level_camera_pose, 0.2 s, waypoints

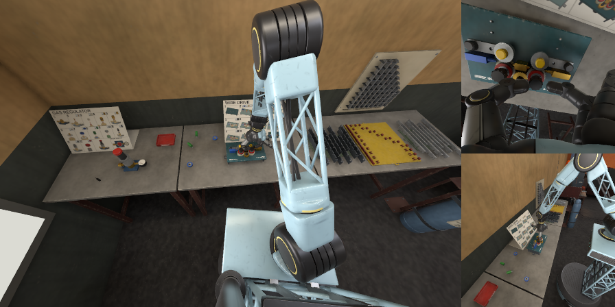R 143 810 596, -1 100 -1, 96 1 26, 30, tips 0 -28 158, 30 125 157, 0 25 160, -30 122 159. Base. Camera 1770, 0 83 56, 100 0 0
R536702399499600499596501526030t500500500i500500500m500500500r500500500 B500500500

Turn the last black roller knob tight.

R535702399499600499572501569030i500499501m500499500r500502498
